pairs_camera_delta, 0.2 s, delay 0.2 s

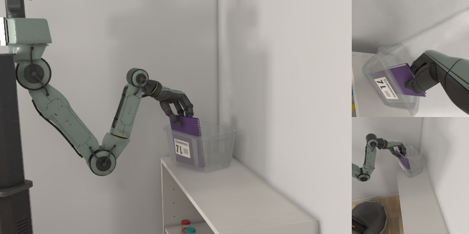R 26 17 1824, 47 88 3, 61 -35 72, 8, tips 20 38 149, 29 66 150, 5 65 150, -16 64 145. Camera 543, -3 -98 -18

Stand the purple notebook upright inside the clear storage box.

position x=+0 y=+0 z=+0 rotation rx=+0.1 ry=+0.1 rz=-0.1 grip=+4 thumb thumb_x=+0 thumb_y=-3 thumb_z=+0 index index_x=+1 index_y=+2 index_z=+0 middle middle_x=+0 middle_y=+3 middle_z=+0 ring ring_x=+0 ring_y=+4 ring_z=+0
